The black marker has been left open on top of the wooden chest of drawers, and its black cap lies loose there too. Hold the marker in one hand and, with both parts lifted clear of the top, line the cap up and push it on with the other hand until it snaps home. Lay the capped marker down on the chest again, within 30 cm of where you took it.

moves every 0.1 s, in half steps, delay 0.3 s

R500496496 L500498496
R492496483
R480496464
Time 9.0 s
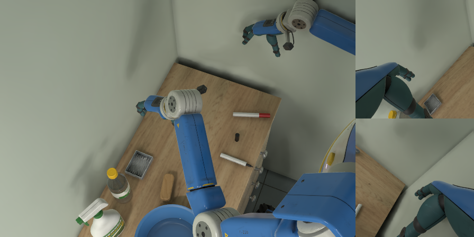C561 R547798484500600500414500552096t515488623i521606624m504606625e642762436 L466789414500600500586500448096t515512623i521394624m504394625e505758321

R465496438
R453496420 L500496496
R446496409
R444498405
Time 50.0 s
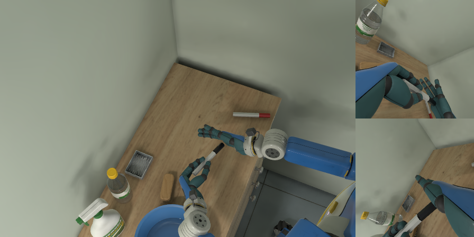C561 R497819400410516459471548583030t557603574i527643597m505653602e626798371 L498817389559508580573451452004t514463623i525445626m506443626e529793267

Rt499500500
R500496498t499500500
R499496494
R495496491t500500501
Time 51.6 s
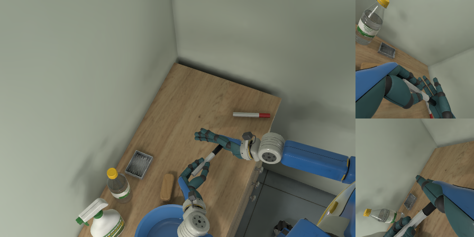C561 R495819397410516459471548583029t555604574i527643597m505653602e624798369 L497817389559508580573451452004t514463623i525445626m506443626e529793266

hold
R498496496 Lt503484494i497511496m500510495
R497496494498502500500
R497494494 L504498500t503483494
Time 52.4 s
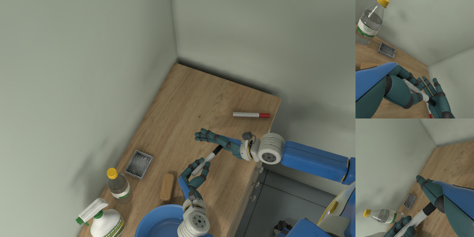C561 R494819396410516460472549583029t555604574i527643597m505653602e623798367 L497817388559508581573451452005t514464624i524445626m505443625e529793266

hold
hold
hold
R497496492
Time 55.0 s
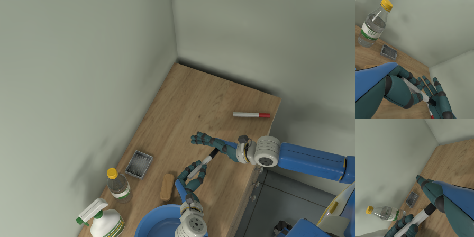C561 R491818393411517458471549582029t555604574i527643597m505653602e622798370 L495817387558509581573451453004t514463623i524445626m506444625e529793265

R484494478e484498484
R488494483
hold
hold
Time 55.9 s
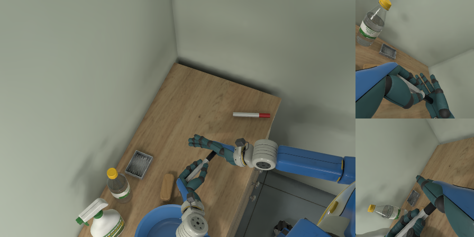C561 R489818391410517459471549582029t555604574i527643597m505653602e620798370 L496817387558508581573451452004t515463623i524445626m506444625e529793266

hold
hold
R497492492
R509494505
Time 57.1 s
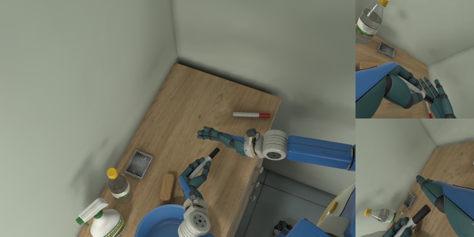C561 R500818400412514455467549580029t555604574i527643597m505653602e634795388 L498817389559508580573451452005t515464624i524445626m506444625e529793267

R531498512495490506500
hold
R502496496500498500500
hold
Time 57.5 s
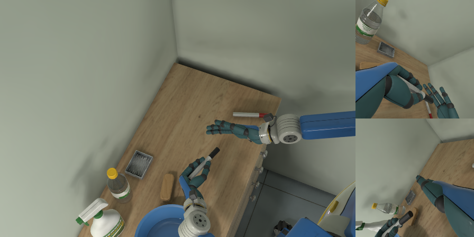C561 R511818405419504442451550571029t555604574i527643597m505653602e642783411 L498817389559508580573451452005t515464624i524445626m506444625e529793267

hold
hold
Rt511492504i500496505m500498502
Rt523467521i499486514m500487511
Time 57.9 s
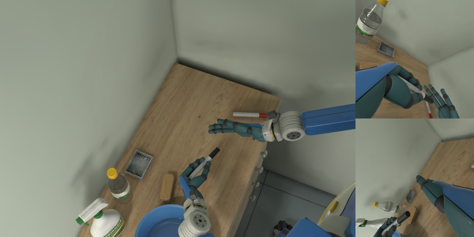C561 R512817405420504441450551571029t555604574i527643597m505653602e642782412 L498817389559508580573451452005t515464624i524445626m506444625e529793267

Rt515437539i498471523m501473519
Rt481414546i498470521m502460519
Rt442412532i498479513m502469513
Rt444439514i499487506m501479505
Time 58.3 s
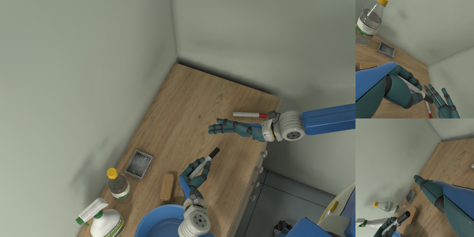C561 R512817405420504441450551571038t572588584i526635606m505646609e642782412 L498817389559508580573451452005t515464624i524445626m506444625e529793266

Rt464467499
Rt485488497
Rt495506500i500494501m500493500
Rt497516501i500489500m500488500
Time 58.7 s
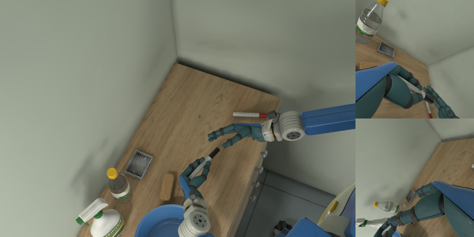C561 R512817405420504441450551571096t524495625i524607624m507608625e642782412 L498817389559508580573451452005t515464624i524445626m506444625e529793267

R502498498502500500500t499515501i500490500m500488500
R500496498502500498500t500511500m500488500
R498496496502502498500t500511500i500493499m500488500
R499496494502502498500t500513500i500490500m500488500
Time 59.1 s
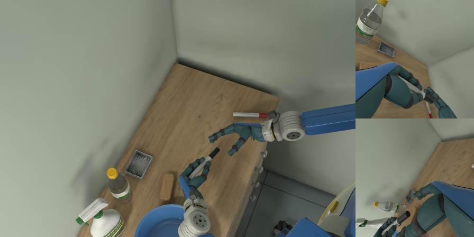C561 R512817405420504441450551571082t515500625i523595627m507598625e642782412 L498817389559508580573451452005t515464624i524445626m506444625e529793267

R499498492504500498500t500512500i500489500m500488500
R495496493504500498500t500510500i500489500m500488500
R495498493t500507500i500489500m500489500
R497498494t500502500i500495500m500495500
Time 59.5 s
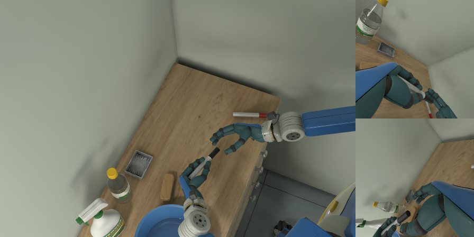C561 R511817404419506441452550572056t515514625i523585626m507584625e642784409 L498817389559508580573451452005t515464624i524445626m506444625e529793267

R497498494t500503500i500494500m500496500
R497496492t500503499i500498499m500498499
R497496492t501511498i500494499m500494498
R497498494t500501500i500499500m500499500
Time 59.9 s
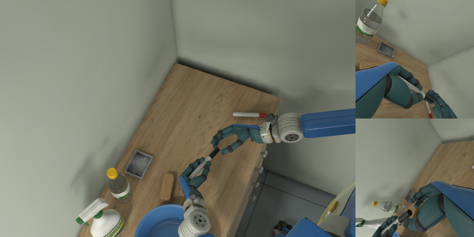C561 R510817403419507442452549573037t515521625i523574626m507573626e642785408 L498817389559508580573451452005t515464624i524445626m506444625e529793267

R496498496
R498496496
R498496496t500497500
R498496496
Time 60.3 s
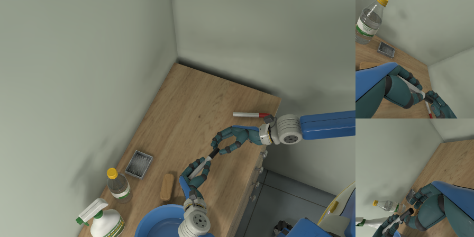C561 R509817402419507442452549573028t516527624i523570625m507569625e641786406 L498817389559508580573451452005t515464624i524445626m506444625e529793267

R498496496
R498498496
R500498496
hold
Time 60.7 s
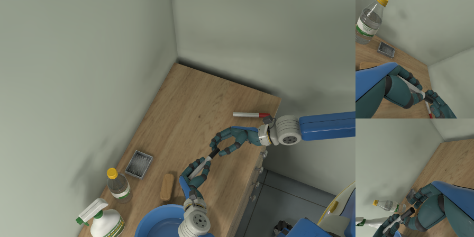C561 R508817401419507442452549573033t515523624i523571625m507570625e640787406 L498817389559508580573451452005t515464624i524445626m506444625e529793267

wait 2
Rt500505500i500495500m500495500
hold
Ri500495500m500495500
Rt500504500i500495500m500495500
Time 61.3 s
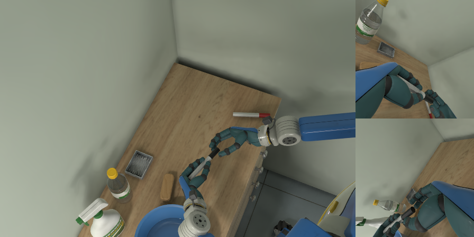C561 R508817401419507442452549573032t515523624i523570625m507570625e640787405 L498817389559508580573451452005t515464624i524445626m506444625e529793267

Rt500504500i500495500m500495500
Ri500495500m500495500
Rt500504500i500495500m500495500
Rt500504500i500495500m500495500
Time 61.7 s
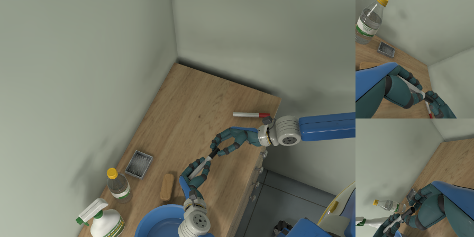C561 R508817401419507442452549573019t515529624i523563626m507563625e640787405 L498817389559508580573451452005t515464624i524445626m506444625e529793267

Rt500504500i500494500m500495500
Rt500499500i500494500m500494500
Rt500504499i500497499m500498499
Rt501514495i499494497m499495496
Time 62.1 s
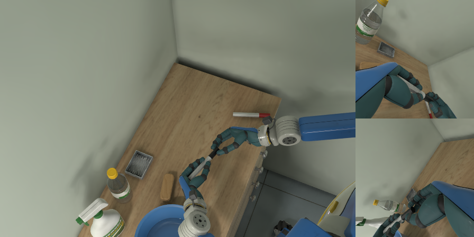C561 R508817401419507442452549573011t515532625i524558626m507558626e640787405 L498817389559508580573451452005t515464624i524445626m506444625e529793267

Rt502524492i498492496m499492495
Rt503524491i498490496m499491495
Ri497489496m499490496
Ri497488495m499490495
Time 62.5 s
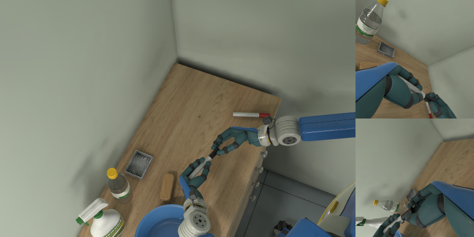C561 R508817401419507442452549573007t515534624i524557625m506556625e640787405 L498817389559508580573451452005t515464624i524444626m506444625e529793267

Rm500489495
hold
hold
R504498502
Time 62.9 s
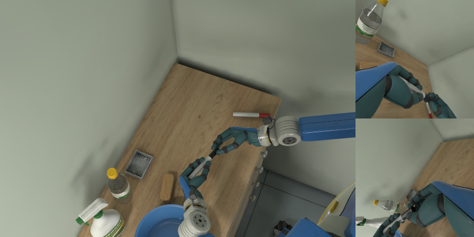C561 R508817401419507441452549573006t515536623i524557625m505556625e640787405 L498817389559508580573451452005t516464624i524444626m506445625e529793267

R506498505
R506498505 Lt500480493
hold
hold
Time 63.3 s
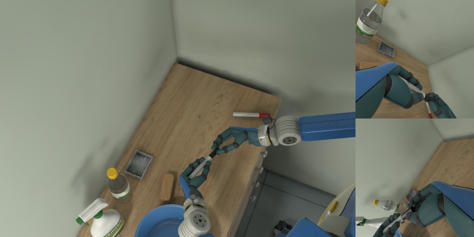C561 R508817401419507441452549572006t516535624i524557625m507556625e640786406 L498817389559508580572451452005t516464624i524444626m506445625e529793267

hold
Lt500490497i499507498m500505498
Lt500500499i500501500m500501500
L498498496502500502500t500502500i500498500m500498500
Lt500504500i500496500m500496500
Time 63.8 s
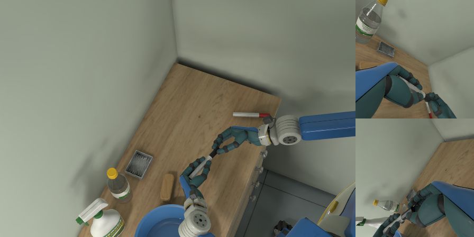C561 R509817401419507441452549572006t516535624i524557625m507556625e640786406 L498817389559508580572451452005t516464624i524444626m506444625e529793267

Lt499510500i500488499m500489499
L498496496t499514500i500483498m500484499
L489496487498500500500t499509500i498486498m501485499
R502496498 L479496473t500504500i499495499m501494500
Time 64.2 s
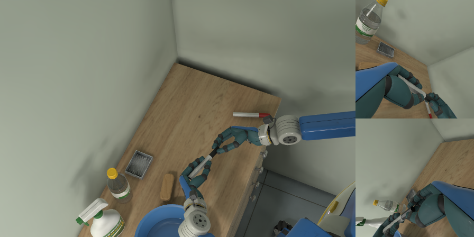C561 R509817402419507441452549573006t517535624i524557625m507555625e641786406 L498817389559508580573452451012t516467624i525440627m506441626e529793267

Rt499521492m499492496 L465498458i499502500m501500500
L457496451
Re499506488 L470496464
Re499516472 L490496485
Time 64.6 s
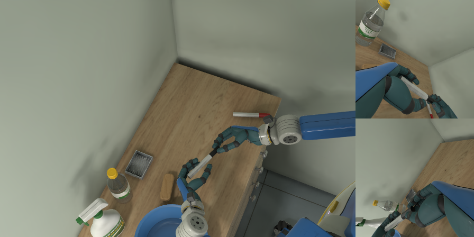C561 R509817402419507442452549573005t518535624i524557625m507554625e641786406 L494817386559509580573451452036t515477624i524426625m506427625e528792263

Re499522460
Re497524453
Re494524445
Re489524436 L502498500
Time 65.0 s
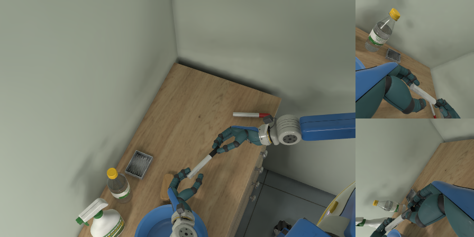C561 R509817402419507442452549573005t517535624i524557625m506554625e641788404 L489817379559509580573451452034t515477624i523429625m507428625e526791261

Re486524430
R500498498e478524425
Re473522420
Rt498521492e467518420 L500496498
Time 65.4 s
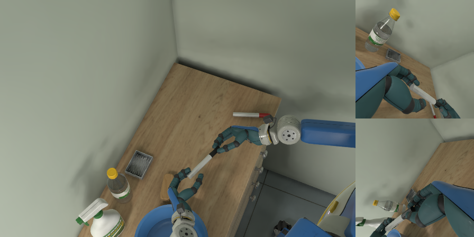C561 R509817402419507442452549572005t517535624i524557625m506554625e640793392 L489817380559509580573451452034t515477624i523429625m507428625e526791261

R509498505 L482494478
R517498514 L461488455
R526502523 L450476444
R531510526502504500500 L456460449
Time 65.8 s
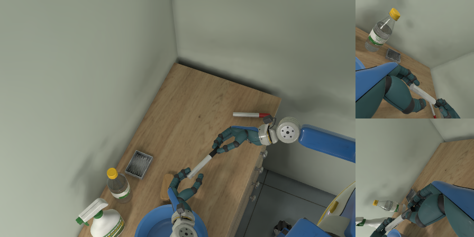C561 R509817402419507442452549572005t516535624i524556625m506554625e635797374 L489817379559508580573451452034t515477624i523429625m507428625e526791260

R535518524508510501500 L466454460
R536522520514516500500 L479456471
R534524518520522500500e516502449 L490470485
R535526514522528500500e509502435 L497486494
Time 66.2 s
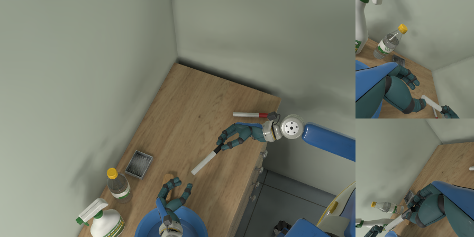C561 R514819407418508443454548574006t516535624i524556625m506554625e639797376 L479811369559509580573451452034t515477624i523429625m507428625e522787254

R533528512522530500500e507498436
R529526511522528502500e506496444 L502496500
R529528511524528503500e501496452
R529528509524528501500e501498458
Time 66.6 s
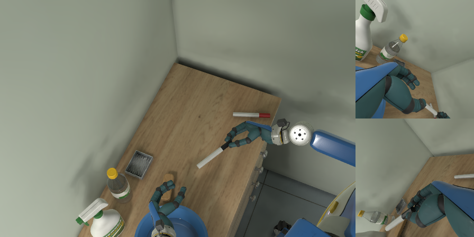C561 R521825411410515460467537587006t516535624i524556625m506555625e642797364 L476806366559508580573451452034t515477624i523429625m507428625e521785252

R527528507522528500500
R525530507522528500500
R523536509522528500500
R521540506524528501500
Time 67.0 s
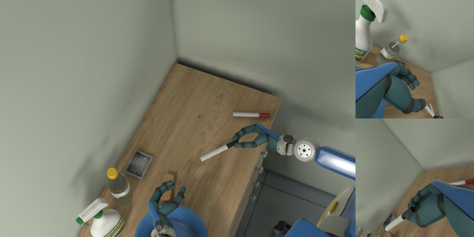C561 R526832414404519482486521597006t516535624i524556625m506555625e643796356 L476806366559508580573451452034t515477624i523429625m507428625e521785252

R519546506522528502500
R517552506520526502500
R513556506514516500500
R510556503
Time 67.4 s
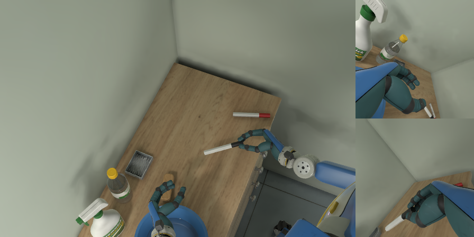C561 R530840416402520505506504600006t516535624i524556625m506555625e640796355 L476806366559508580573451452034t515477624i523429625m507428625e521785252

R508552503500502500500
R506544503
R502534500
R502524500
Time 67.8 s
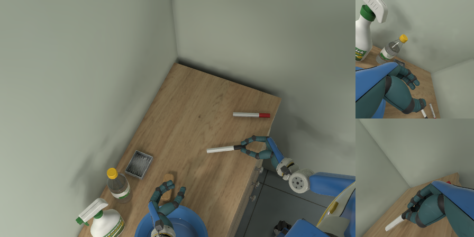C561 R532851417403519516515496599006t516535624i524556625m506555625e636797359 L476806366559508580573451452034t515477624i523429625m507428625e521785252

R502512498
hold
hold
R502498500
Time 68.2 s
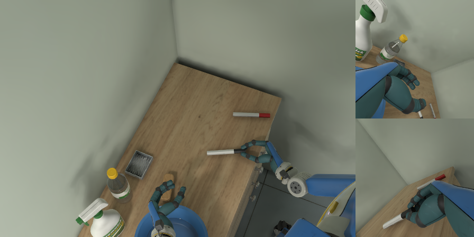C561 R533859418403519516516497599006t516535624i524556625m506555625e631798364 L476806366559508580573451452034t515477624i523429625m507428625e521785252

hold
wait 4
Rt499513496i499493498m500495498
Rt500502500i500499500m500499500
Rt500498500i500502500m500502500
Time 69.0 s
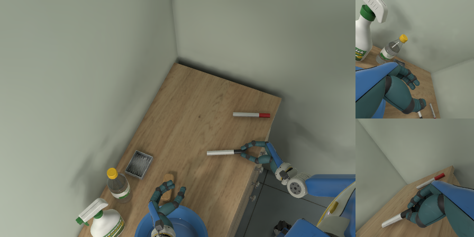C561 R533860418403519516516497599006t516535624i524556625m506555625e630798364 L476806366559508580573451452034t515477624i523429625m507428625e521785252

Rt500497500i500504500m500504500
R502498500t500493499i500508499m500510499
Rt500483499i500518499m500520499
Rt500488500i500515500m500516500
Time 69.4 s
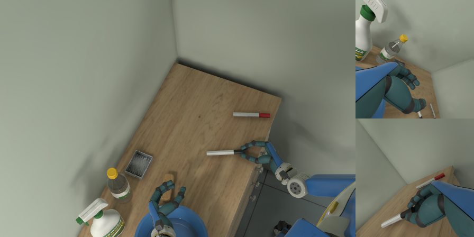C561 R533860418403519516516497599011t516532624i524558625m506557625e630798364 L476806366559508580573451452034t515477624i523429625m507428625e521785252

R504496500m500509500
R510486501i500502501
R520474500
R532458502 L504496500
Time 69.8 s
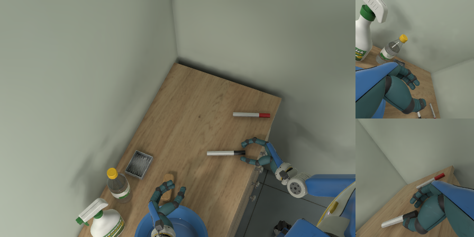C561 R533859418403519516516497599041t515519624i524574625m506575625e630798364 L476806366559508580573451452034t515477624i523429625m507428625e521785252

R540442503
R540430503
R538424502
R534422502
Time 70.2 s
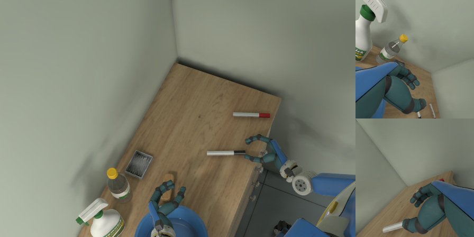C561 R538852418403519516516497599041t515519624i524574626m506575625e640797359 L476806366559508580573451452034t515477624i523429625m507428625e521785252

R530424501
R526434503
R520448502
R512472499
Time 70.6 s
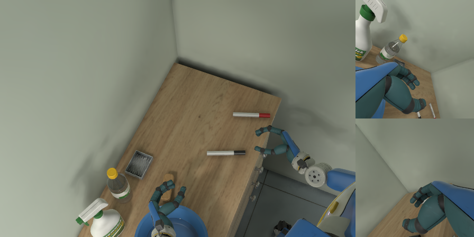C561 R545836419403519516516497599041t515519624i524574626m506575625e650793349 L477806366559508580573451452034t515477624i523429625m507428625e521785252

hold
hold
hold
R502498500
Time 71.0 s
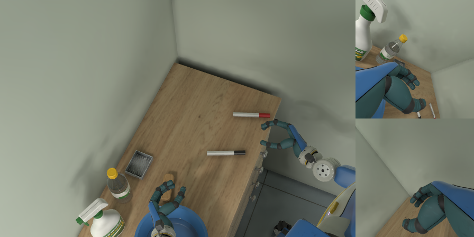C561 R548830419403519516516497599041t515519624i524574626m506575625e652791344 L477806366559508580573451452034t515477624i523429625m507428625e521785252

hold
hold
hold
hold
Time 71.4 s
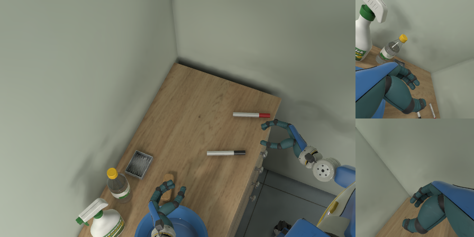C561 R548830419403519516516497599041t515519624i524574626m506575625e652791345 L477806366559508580573451452034t515477624i523429625m507428625e521785252

hold
hold
hold
hold
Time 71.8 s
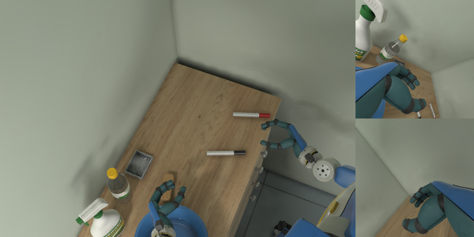C561 R548830419403519516516497599041t515519624i524574626m506575625e652791345 L476806366559508580573451452034t515477624i523429625m507428625e521785252

hold
hold
hold
hold
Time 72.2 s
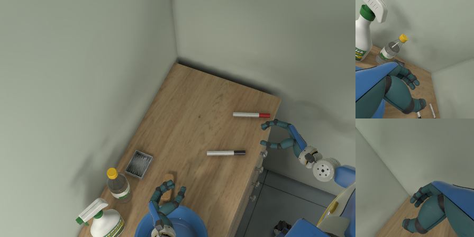C561 R548830419403519516516497599041t515519624i524574626m506575625e652791345 L477806366559508580573451452034t515477624i523429625m507428625e521785252

done
